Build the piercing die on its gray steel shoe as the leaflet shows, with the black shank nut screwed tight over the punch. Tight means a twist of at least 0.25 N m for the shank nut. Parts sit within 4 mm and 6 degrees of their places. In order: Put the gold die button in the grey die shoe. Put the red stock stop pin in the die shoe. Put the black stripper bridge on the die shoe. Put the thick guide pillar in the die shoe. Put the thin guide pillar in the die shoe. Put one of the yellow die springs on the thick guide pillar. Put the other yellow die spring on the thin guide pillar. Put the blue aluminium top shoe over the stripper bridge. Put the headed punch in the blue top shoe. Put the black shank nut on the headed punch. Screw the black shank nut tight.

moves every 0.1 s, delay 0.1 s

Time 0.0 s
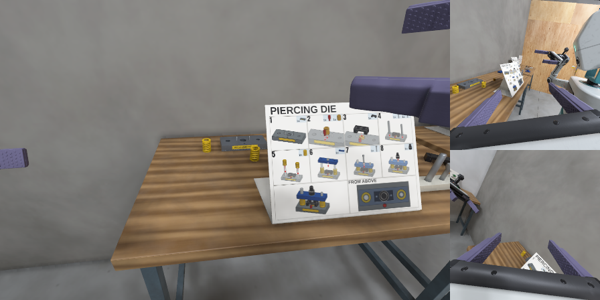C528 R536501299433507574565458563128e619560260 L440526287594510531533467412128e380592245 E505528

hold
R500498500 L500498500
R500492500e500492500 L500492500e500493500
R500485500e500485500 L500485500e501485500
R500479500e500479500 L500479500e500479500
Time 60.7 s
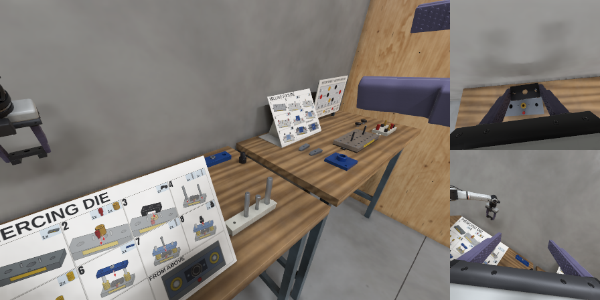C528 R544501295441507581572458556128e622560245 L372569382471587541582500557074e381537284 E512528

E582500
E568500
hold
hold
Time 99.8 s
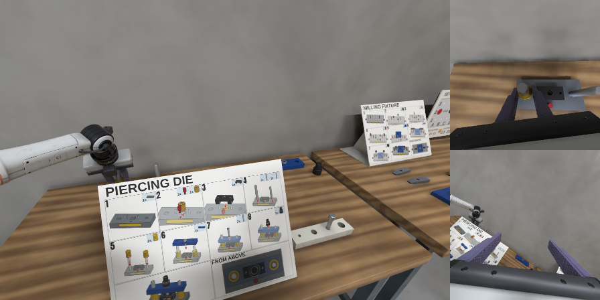C528 R561501279466507594584458534128e623560210 L400614396481588544592500540036e383548298 E528528

L500502500
hold
hold
L500497500
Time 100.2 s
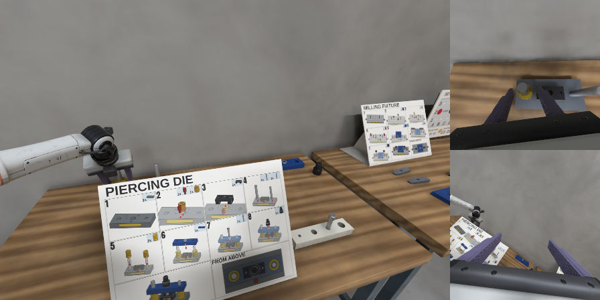C528 R561501279466507594584458534128e623560210 L400615396481588543592500540062e383548298 E528528

L500490500
L500481500
L500474500
L500471500
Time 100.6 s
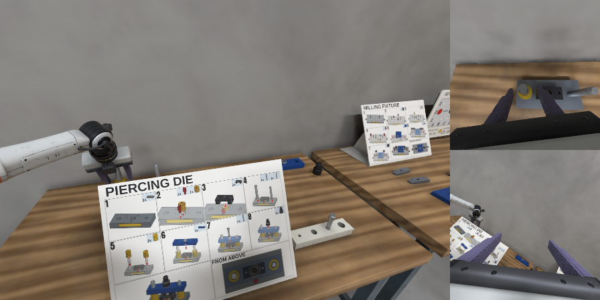C528 R561501279466507594584458534128e623560210 L400609396481588543592500540062e383547297 E528528

L500470500
L500471500
L500475500
L500480499500501500500
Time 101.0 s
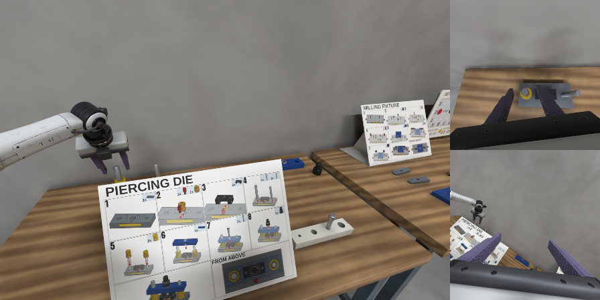C528 R561501279466507594584458534128e623560210 L400595395481588543592500540062e383546298 E528528

L503485492500505500500
L506490483499509500500
L509496477499514500500
L513502474499518500500
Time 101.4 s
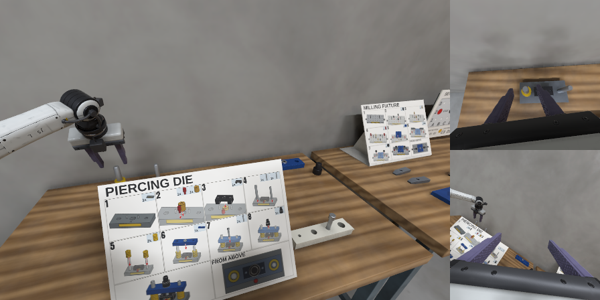C528 R561501279466507594584458534128e623560210 L402590391486588545595500530062e379544292 E528528

L516508474499519499500
L519510477499519499500
L521512480499519500500e491498484
L523514482499519500500e494500490
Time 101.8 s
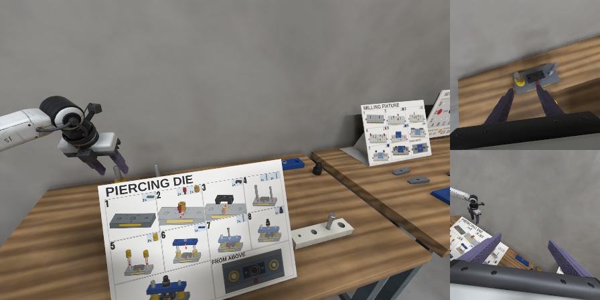C528 R561501279466507594584458534128e623560210 L410594379500589546600501498062e373541283 E528528

L526515485498519499500e496501493
L528516488498519499500
L530519490499519500500
L532522492499518500500
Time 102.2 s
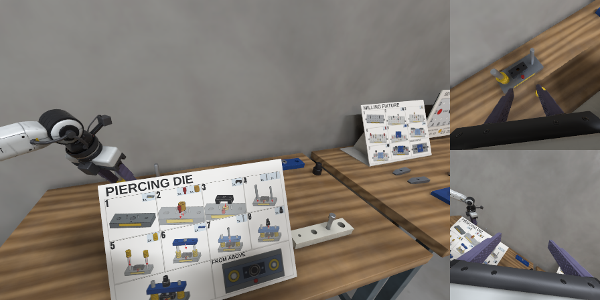C528 R561501279466507594584458534128e623560210 L421600374512589543596500473062e373541281 E528528

L526523495499514500500
L518521498500510500500
L509512500500505500500
L503504500
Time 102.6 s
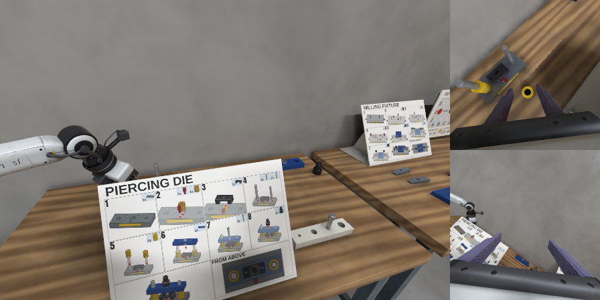C528 R561501279466507594584458534128e623560210 L431610372519590539589500455062e374542284 E528528

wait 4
L499500500
hold
hold
hold
L499509500
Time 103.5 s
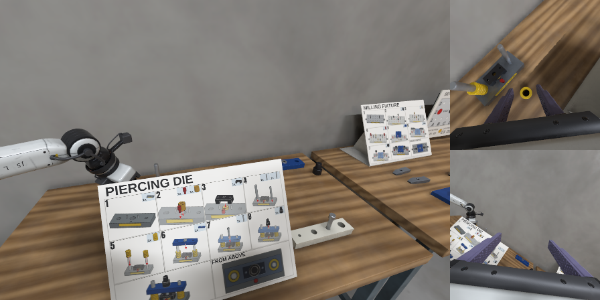C528 R561501279466507594584458534128e623560210 L431610372519590539589500455062e374542285 E528528

L499517500
L500521500
L501520500
L501517500
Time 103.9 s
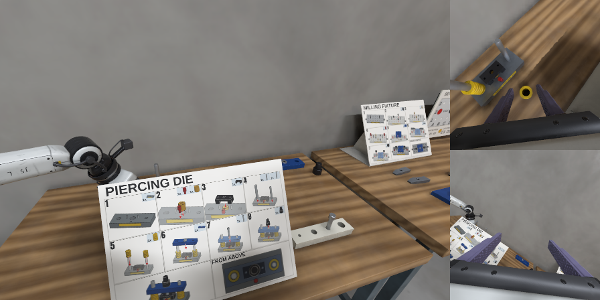C528 R561501279466507594584458534128e623560210 L431618372519590539589500455062e375543285 E528528

L500512500
hold
L500502500
L500500500
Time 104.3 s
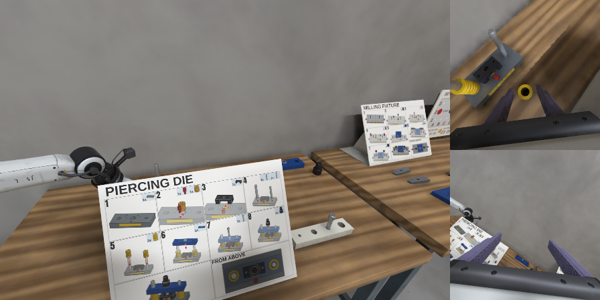C528 R561501279466507594584458534128e623560210 L431622372519590539589500455062e375543286 E528528

hold
L500500500500500500460
L500500500500500500460
L500500500500500500460
hold
L500499500500500500460
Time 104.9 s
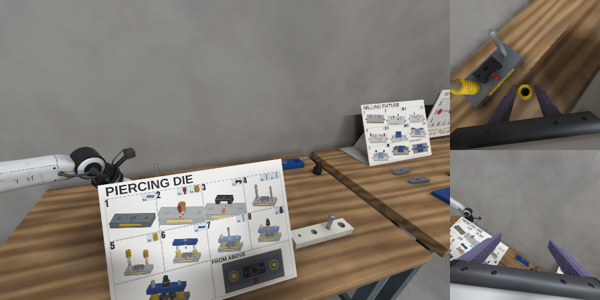C528 R561501279466507594584458534128e623560210 L431622372519590539589500455037e375543286 E528528

L500500500500500500490
L500497500500500499490
L500486502500500499490
L501472506500499500500
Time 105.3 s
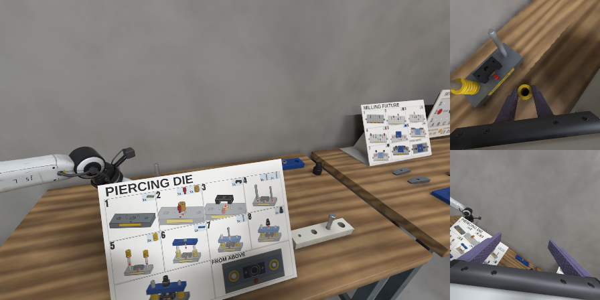C528 R561501279466507594584458534128e623560210 L431618372520590539590500456037e375543285 E528528

L502461512500497500500
L502455519500496500500
L502455525500494500500
L503457529500493500500
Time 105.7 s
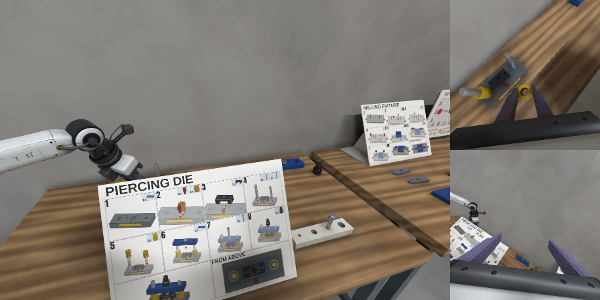C528 R561501279466507594584458534128e623560210 L431601380518590540592499461037e377544290 E528528

L503459532501492501500
L503462535501492501500
Re500500500 L503469540501491500500e529496532
L503478541501491500500
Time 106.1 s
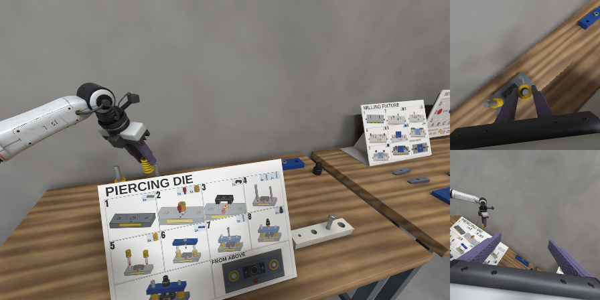C528 R561501279466507594584458533128e623560210 L433584397512590542597499474037e388544304 E528528

L502495530501493501500
L501512517501495501500
L500513508
hold
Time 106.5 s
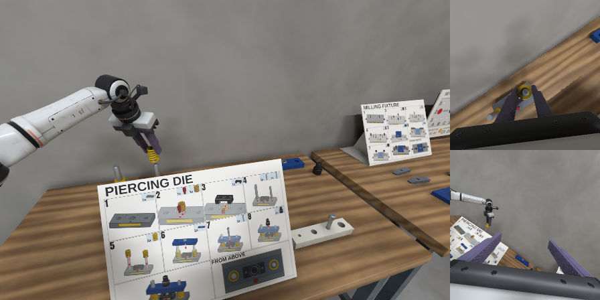C528 R561501279466507594584458534128e623560210 L433587404508590543598500480037e395544310 E528528

hold
hold
hold
L499505500
L500510500
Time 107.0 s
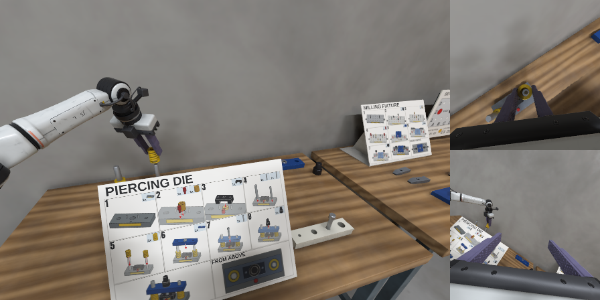C528 R561501279466507594584458534128e623560210 L433587404508590543598500480037e395544310 E528528

L500511500
L500511500
L500515500
L500521499
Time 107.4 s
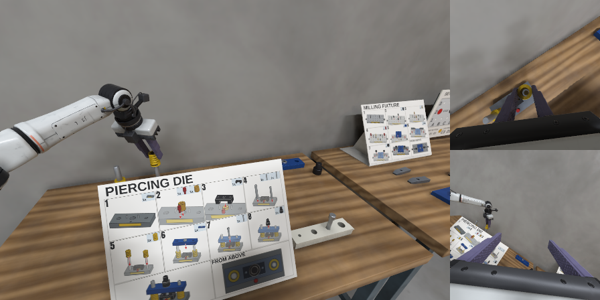C528 R561501279466507594584458534128e623560210 L433592404508590543598500480037e394546309 E528528

L500525500
L500527500
L500529500
L500528499
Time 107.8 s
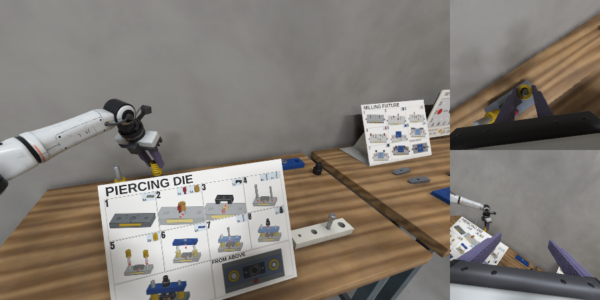C528 R561501279466507594584458534128e623560210 L433604404508590543598500480037e394549308 E528528

L500523499
L500517500
L500512500
L500509500
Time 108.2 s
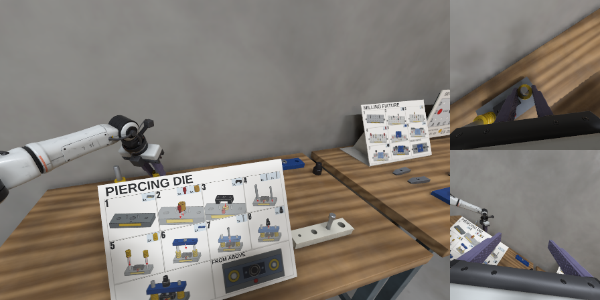C528 R561501279466507594584458534128e623560210 L433614404508590543598500480037e394551308 E528528

hold
hold
hold
L500502500500500500513
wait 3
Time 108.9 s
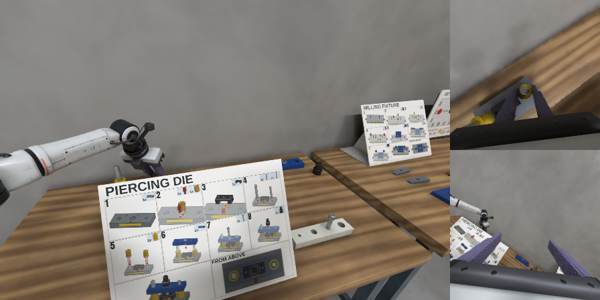C528 R561501279466507594584458534128e623560210 L433615405508590543598501480037e394551308 E528528

hold
hold
L500497500
L500487500
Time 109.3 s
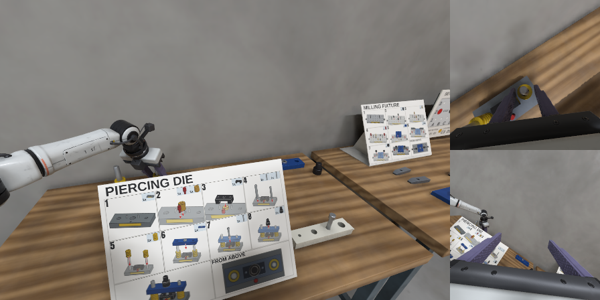C528 R561501279466507594584458534128e623560210 L433615404508590543598501480050e394551308 E528528

L500476500
L500469500
L500467500
L500470500
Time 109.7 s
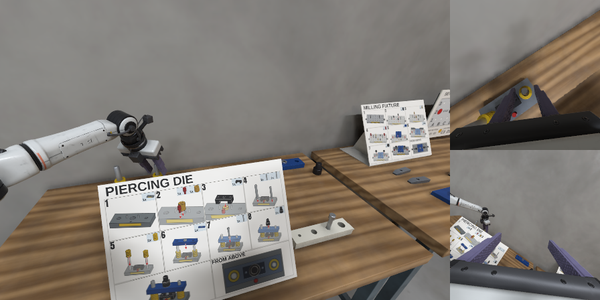C528 R561501279466507594584458534128e623560210 L433604404508590543598500480050e393549308 E528528

L500473499
L497473498499497500500
L493470497499494500500
L487464494498490500500
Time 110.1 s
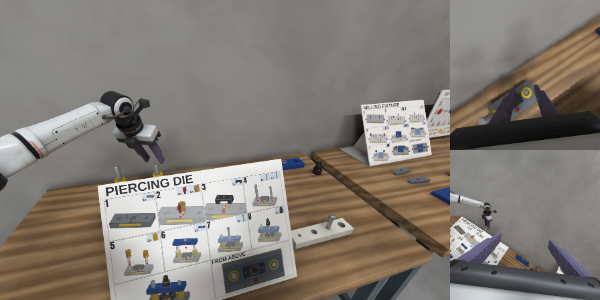C528 R561501279466507594584458534128e623560210 L432590404507590543599500484050e394546309 E528528

L482459491497486500500
L480458490497483500500
L479459490497483500500e506483504
L479461490496483500500
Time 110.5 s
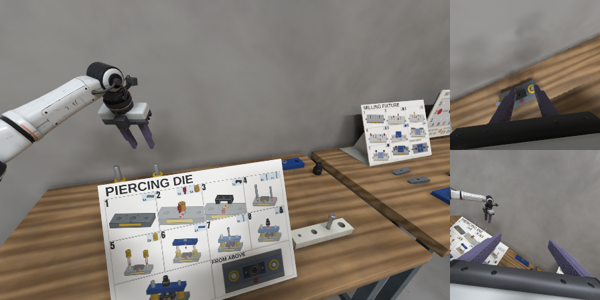C528 R561501279466507594584458534128e623560210 L423572399497592540600500507050e396540310 E528528

L479462489496483500500
L480463489497483500500
L480465489497483500500
L484472491498486500500
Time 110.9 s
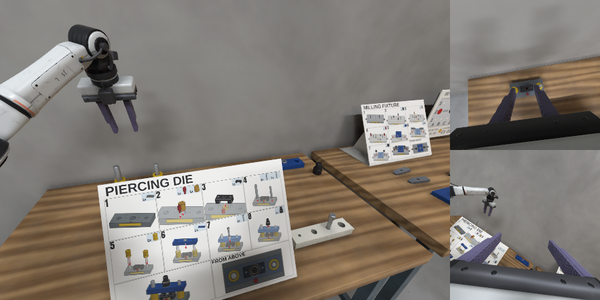C528 R561501279466507594584458534128e623560210 L414555395489594533595500533050e400532313 E528528

L489480494498490500500
L494490498499495500500
hold
hold
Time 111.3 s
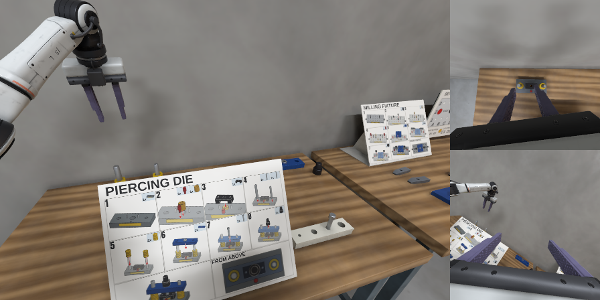C528 R561501279466507594584458534128e623560210 L411550393486594531591500541050e402529313 E528528

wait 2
B500500499
B500500491
B500500476
L502499500 B500500459
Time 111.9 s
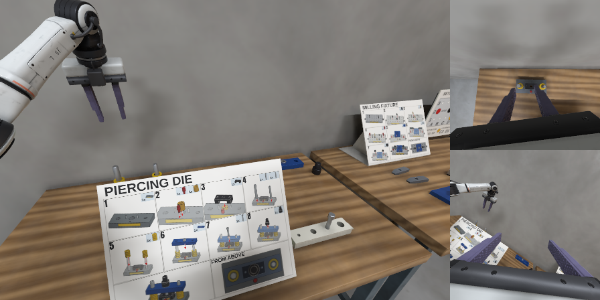C528 R561501279466507594584458534128e624560210 L411550393487594531591500541050e403529313 E528528

R502500499 L503499500 B500500445
B500500437
L501500500 B500500435
B499500437
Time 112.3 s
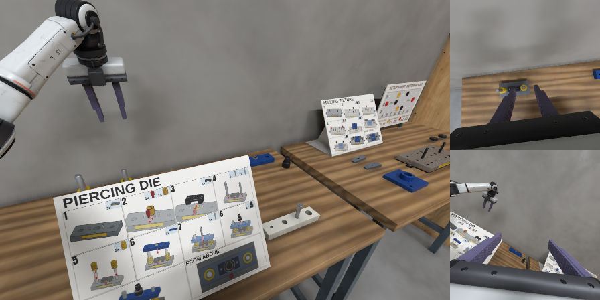C528 R562501279466507594584458534128e623560207 L412550393486594531591500541050e405529316 E528528

B499500444
B500500456
L499500500 B501500471
L498501500 B501500487
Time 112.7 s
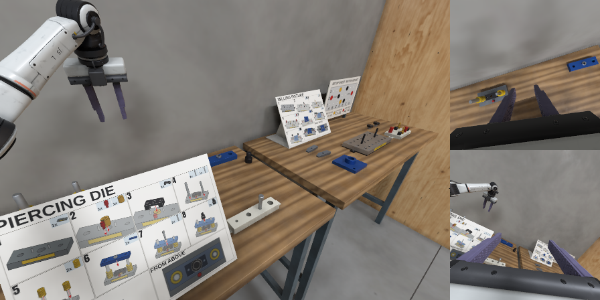C528 R562501279466507594584458534128e623560209 L412550393486594531591500541050e403529315 E528528

R499500501 L497500499 B506500492
L498500499 B515500484
L502501502 B526499469
B537498456
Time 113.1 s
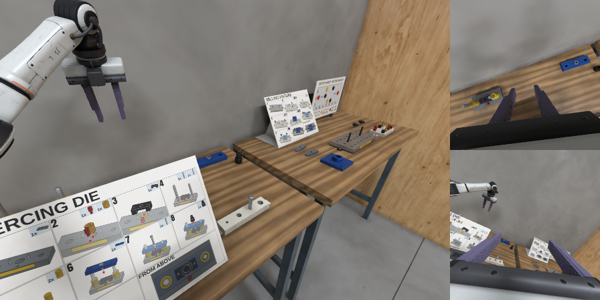C528 R562501279466507594584458533128e624560211 L411550393487594531591499541050e403530314 E528528

L503500502 B546498445
L502500501 B553497437
R501501500 B558497431
L502500501 B562496427
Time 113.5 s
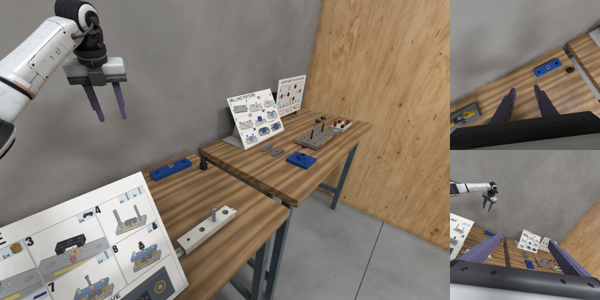C528 R562501279466507594584458533128e625560209 L412550393487594531591500541050e407529319 E528528

B563496425
B561495427
B558496430
B554497436
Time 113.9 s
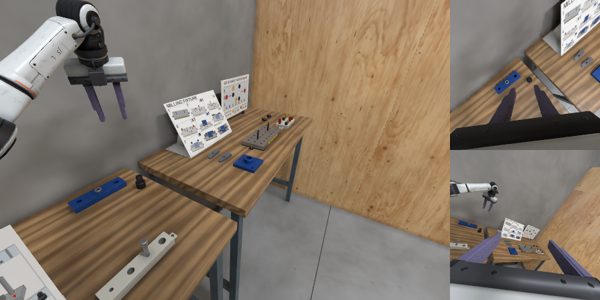C528 R562501279466507594584458534128e623560210 L412550393486594530591500541050e403529314 E528528

B547497443
R499499500 B539498453
B529499465
L498499498 B519500478
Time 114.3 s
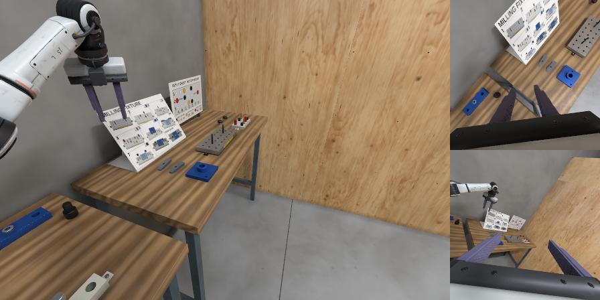C528 R562501279466507594584458534128e623560210 L412550393486594530591500541050e402529313 E528528

L497499498 B508500491
R498499499 L496499497 B508500505
L497499498 B519500520
B534501535
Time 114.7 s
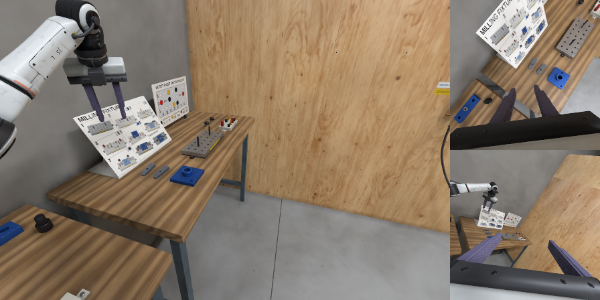C528 R561501279466507594584458533128e624560212 L411549393486594531591500541050e403530315 E528528

R501503506 L501504504 B547502546
B555503554
R499500501 B558503557
L499500500 B557503556
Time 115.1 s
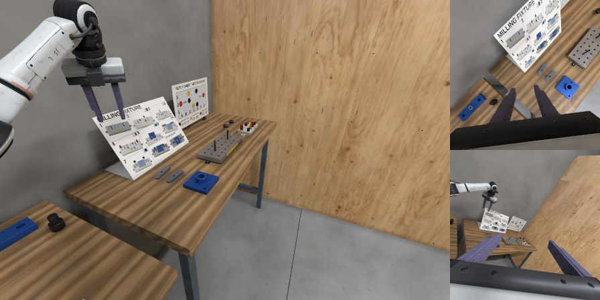C528 R561501279466507594584458533128e625560216 L411550393486594531591500541050e401530314 E528528

B551502551
B541502542
B529501529
L500499498 B514500514
